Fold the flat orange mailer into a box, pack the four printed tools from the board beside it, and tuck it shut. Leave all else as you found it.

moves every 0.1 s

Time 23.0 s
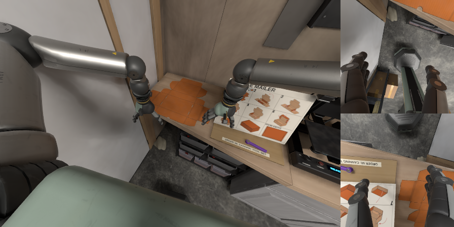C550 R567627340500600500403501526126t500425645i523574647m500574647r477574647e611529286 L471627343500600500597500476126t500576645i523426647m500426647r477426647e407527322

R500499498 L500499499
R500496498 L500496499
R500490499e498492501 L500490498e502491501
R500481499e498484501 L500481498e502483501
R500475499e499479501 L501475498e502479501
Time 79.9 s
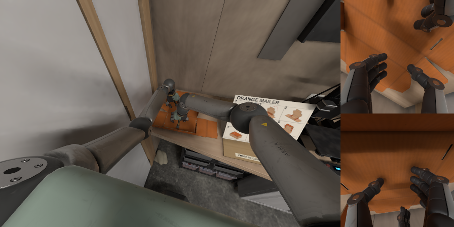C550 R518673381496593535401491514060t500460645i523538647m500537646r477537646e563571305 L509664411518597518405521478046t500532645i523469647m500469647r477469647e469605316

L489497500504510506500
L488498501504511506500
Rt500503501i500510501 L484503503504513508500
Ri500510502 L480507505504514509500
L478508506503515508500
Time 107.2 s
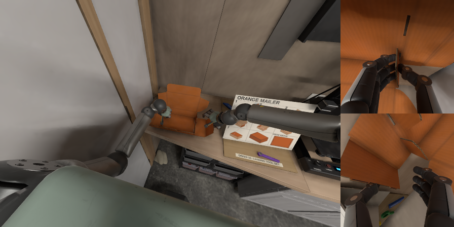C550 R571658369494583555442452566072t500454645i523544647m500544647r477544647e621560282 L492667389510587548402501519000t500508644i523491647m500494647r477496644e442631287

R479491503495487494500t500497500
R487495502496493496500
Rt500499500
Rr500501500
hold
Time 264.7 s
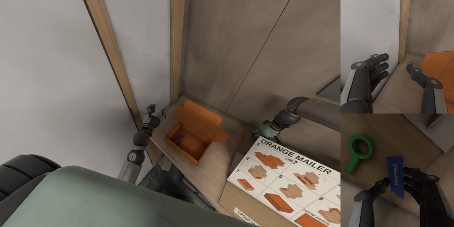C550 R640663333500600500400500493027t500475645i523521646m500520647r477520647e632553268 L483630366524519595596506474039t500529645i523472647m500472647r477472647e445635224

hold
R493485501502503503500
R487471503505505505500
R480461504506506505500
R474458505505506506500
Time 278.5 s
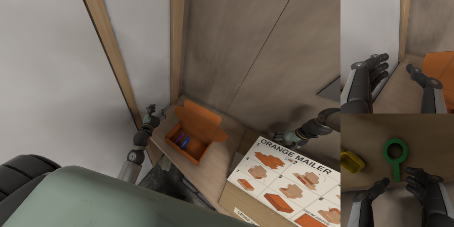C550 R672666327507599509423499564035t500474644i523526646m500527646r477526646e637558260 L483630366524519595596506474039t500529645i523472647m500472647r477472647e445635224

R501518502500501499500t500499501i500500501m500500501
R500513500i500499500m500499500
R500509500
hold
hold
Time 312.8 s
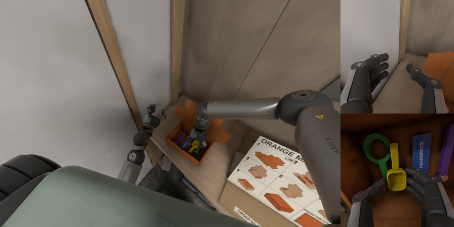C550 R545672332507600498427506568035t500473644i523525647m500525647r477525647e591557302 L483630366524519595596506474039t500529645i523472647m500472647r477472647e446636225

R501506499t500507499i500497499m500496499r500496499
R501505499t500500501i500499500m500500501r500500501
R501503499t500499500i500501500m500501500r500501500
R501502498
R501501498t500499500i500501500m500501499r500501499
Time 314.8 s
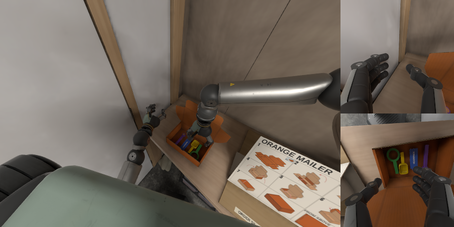C550 R542641322506600498427506569071t500455645i523543647m500543647r477543647e597536297 L483630366524519595596506474039t500529645i523472647m500472647r477472647e445635224

R499499498
hold
hold
hold
B498501499
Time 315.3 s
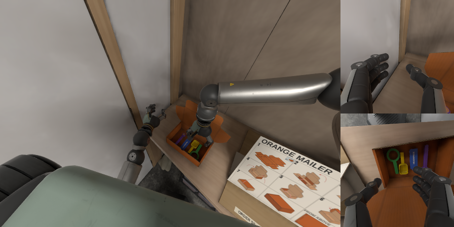C550 R541640322506600498427506569072t500455645i523544647m500544647r477544647e597536297 L483630366524519595596506474039t500529645i523472647m500472647r477472647e445635224

B491504495
B480509489
B470515483
B461519478
B454523474
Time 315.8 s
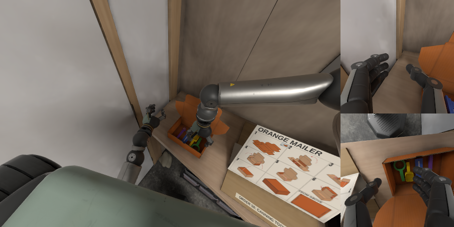C550 R541640321506600498427506569072t500455645i523544647m500544647r477544647e597536299 L482630365524519595596506474039t500529645i523472647m500472647r477472647e446635224

B448526471
B444528469
B442528467
B441529467
B442529467
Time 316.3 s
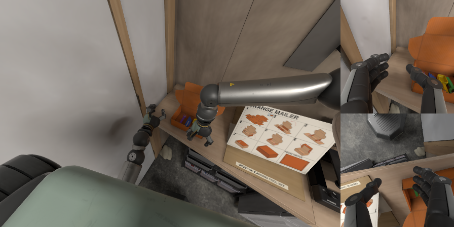C550 R541641322506600498427506569072t500455645i523544647m500544647r477544647e598536301 L483630366524519595596506474039t500529645i523472647m500472647r477472647e447635226

B445527469
B451524472
B457521475
B465518480
B474513485
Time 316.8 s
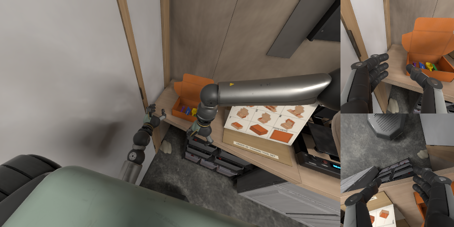C550 R542640323506600499427506569072t500455645i523544647m500544647r477544647e598537300 L483630367524519595596506474039t500529645i523472647m500472647r477472647e447636227

B484508491
hold
hold
hold
hold
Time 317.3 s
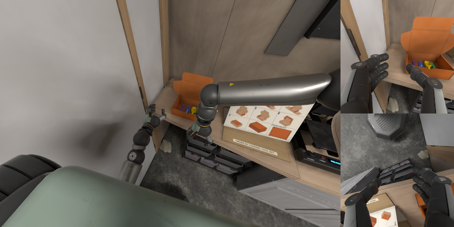C550 R541641323506600498427506569072t500455645i523544647m500544647r477544647e596537296 L483630366524519595596506474039t500529645i523472647m500472647r477472647e445636224

hold
hold
hold
hold
hold
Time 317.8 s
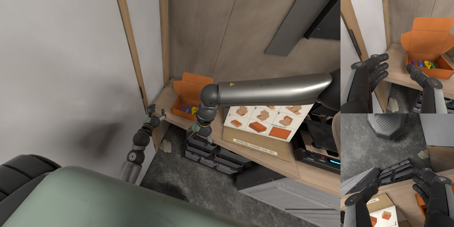C550 R541640323506600498427506569072t500455645i523544647m500544647r477544647e597537297 L483630366524519595596506474039t500529645i523472647m500472647r477472647e446636224

R506497509503506504500t500498500i500502500m500502500r500502500 L506500513496502502500t500502500i500498500m500499500r500499500
R511494517506513507500t500495500i500505500m500505500r500505500 L510500525493504504500t500505500i500495500m500495500r500495500
R514494520507515509500 L514500535491505505500t500509500i500492500m500492500r500492500
R513494520507515509500 L517502540489507505500t500511500i500489500m500489500r500489500
R512493520507515509500 L517501542488508505500t500512500i500488500m500488500r500488500
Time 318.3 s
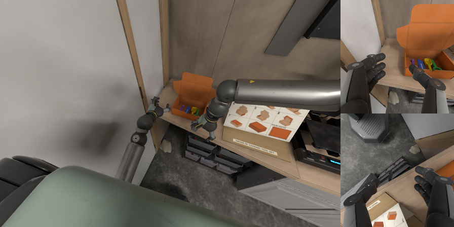C550 R547638332493599509446489583080t500450645i523548647m500548647r477548647e608538291 L489631383531535588593509464057t500538645i523463647m500463647r477463647e446639245

R512493520507515509500 L516500541489508505500t500512500i500488500m500488500r500488500
R512494520508515508500 L517498541489509504500t500511500i500490500m500490500r500490500
R512494519508514508500e519506485 L520496541489509504500
R512494519507514509500e518506485 L521495541490510504500
R512494520507515509500e516507486 L521495541490510504500
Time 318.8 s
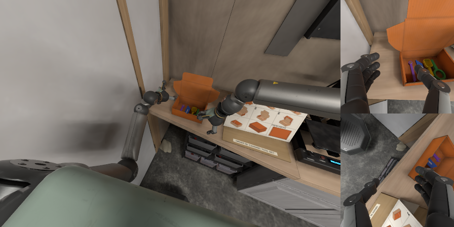C550 R553635343483596524471472592081t500450645i523548647m500548647r477548647e620542282 L498631404539553575586508450079t500549645i523452647m500452647r477452647e455633279

R512494520507515509500 L520496538489510503500
R512494519508515509500 L517495534490510502500
R511493519508515509500 L513494526491509501500i500499500
R511493519507514508500 L508495516493507501500
R511494519507514508500 L504497506
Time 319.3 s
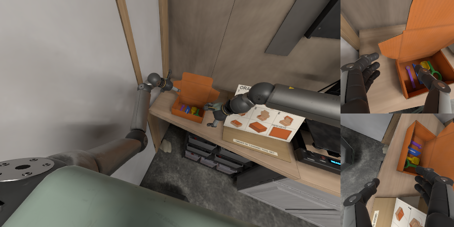C550 R559632356477587544506457590081t500450645i523548647m500548647r477548647e627547274 L506630421548567557576500435080t500550645i523451647m500452647r477452647e464616305

R510494519507515509500 L500498500499501500500
R511494519507515509500e506509494
R511494520508515508500e504507495
R511494520508515508500
R511494520507515509500
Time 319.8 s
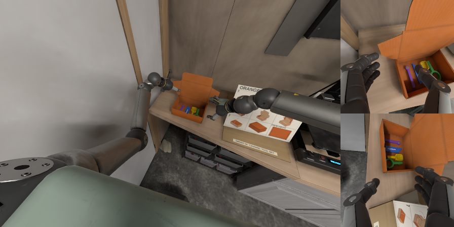C550 R566629368479576561538449577081t500450645i523548647m500548647r477548647e630552270 L506630421548567556576500435080t500550645i523451647m500452647r477452647e464615306

R511494520507515509500
R510494519508514508500
R510494519508514508500
R510494519507514508500
R505496511504509505500
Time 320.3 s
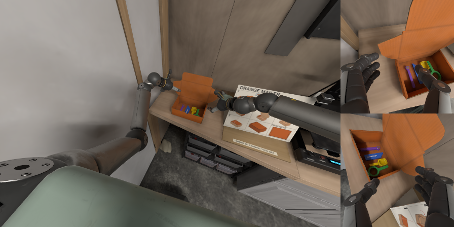C550 R572626379486565575564449557081t500450645i523548647m500548647r477548647e631558269 L506630421548567557576500435080t500550645i523451647m500452647r477452647e464615306

R501498503
Re498498503
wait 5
L499499498
hold
hold
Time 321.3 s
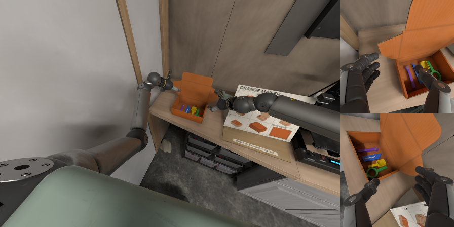C550 R572626379486565575565449556081t500450645i523548647m500548647r477548647e631558269 L506629420548567557576500435080t500550645i523451647m500452647r477452647e464615306

hold
R499499499e500506500
Re500519497
Re499526496
Re498530495
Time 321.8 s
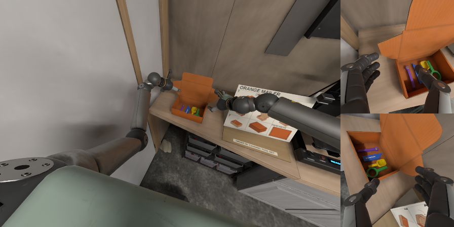C550 R572626379486565575565449556081t500450645i523548647m500548647r477548647e631564268 L506630420548567556576500435080t500550645i523451647m500452647r477452647e464615306

Re497529495
Re495530495
R499498500e493530496
Re492529496
Re491529496
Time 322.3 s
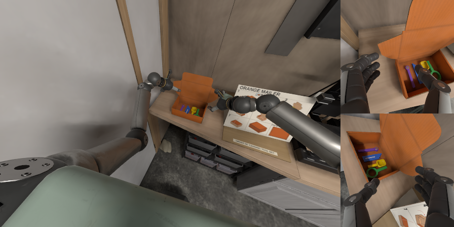C550 R572626379486565575565449557081t500450645i523548647m500548647r477548647e629580264 L506630420548567557576500435080t500550645i523451647m500452647r477452647e464615306

R500499499e489529496
Re487530496
Re485530497
R499499499e483529497
Re481529498
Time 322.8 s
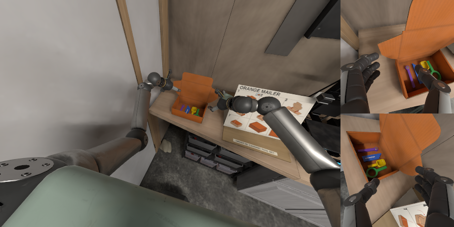C550 R572626379486565575565449557081t500450645i523548647m500548647r477548647e622596262 L506630420548567557576500435080t500550645i523451647m500452647r477452647e464615306

R499499499501501500500e478528498
R499499499e476528499
R500499499e474527500
R500499499e471526501
Re468524502
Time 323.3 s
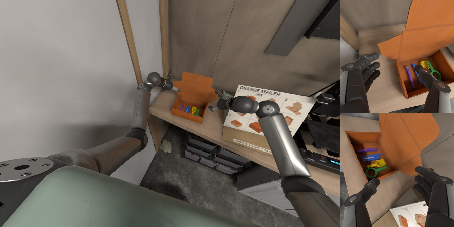C550 R572626379486564575565449556081t500450645i523548647m500548647r477548647e609611260 L506630421548567557576500435080t500550645i523451647m500452647r477452647e464615306

R499499499e473518503
Re487508502
hold
hold
R500499498
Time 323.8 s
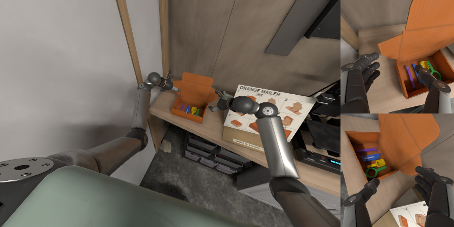C550 R572626379486564575565449556081t500450645i523548647m500548647r477548647e602616260 L506630421548567557576500435080t500550645i523451647m500452647r477452647e464615306

hold
R500500501499504502500
R501501504499509507500
R501502507499513510500
R502502507499514510500
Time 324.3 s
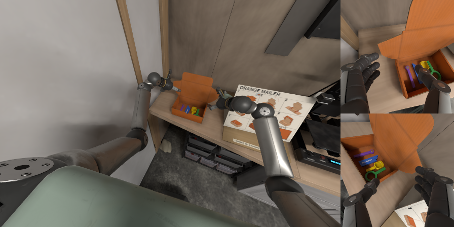C550 R573627382490564576578457546081t500450645i523548647m500548647r477548647e599618261 L506630421548567557576500435080t500550645i523451647m500452647r477452647e464615306

R502502506500514510500
R502502506500514511500
R502502507500513511500
R502502507499514510500
R502502506499514510500
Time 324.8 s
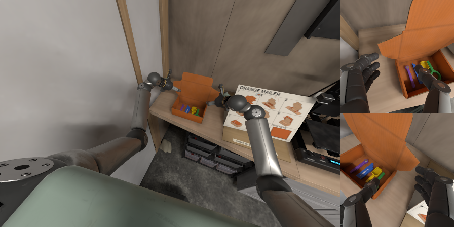C550 R574629386496564577593473526081t500450645i523548647m500548647r477548647e593620262 L506630421548567557576500435080t500550645i523451647m500452647r477452647e464615306

R502502506500514510500
R502502507500514510500
R501502507499513510500
R502501507499513511500
R502501507500514511500
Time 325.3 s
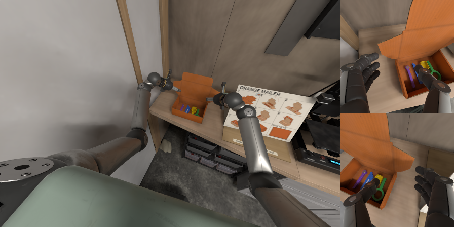C550 R576630390503566575600493502081t500450645i523548647m500548647r477548647e587621264 L506630420548567557576500435080t500550645i523451647m500452647r477452647e464615306

R502501504500511507500
R500500501
L500498498
hold
Rt500501500i500499500m500499500r500499500 Lt500499500
